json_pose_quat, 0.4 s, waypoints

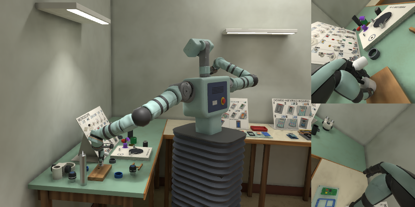R 303 -476 425, 0 0 -100, 100 6 0, 81, tips 13 -10 103, 18 89 104, 3 90 105. L 334 544 42, 0 0 -100, -77 63 0, 18, tips 13 -23 104, 21 -54 105, 4 -54 105. Base. Camera -828 1377 631, 66 -73 -17, -74 -67 2
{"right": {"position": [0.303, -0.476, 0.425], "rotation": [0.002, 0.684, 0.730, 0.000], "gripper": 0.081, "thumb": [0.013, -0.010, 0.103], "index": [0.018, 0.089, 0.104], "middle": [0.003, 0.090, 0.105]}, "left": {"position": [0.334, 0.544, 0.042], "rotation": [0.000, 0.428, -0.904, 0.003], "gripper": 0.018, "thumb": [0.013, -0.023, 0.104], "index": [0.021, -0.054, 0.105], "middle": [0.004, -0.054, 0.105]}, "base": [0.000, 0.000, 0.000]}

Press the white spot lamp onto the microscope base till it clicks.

{"left": {"position": [0.335, 0.544, 0.074], "gripper": 0.003, "thumb": [0.015, -0.044, 0.096], "index": [0.018, -0.040, 0.101], "middle": [0.004, -0.043, 0.100]}}
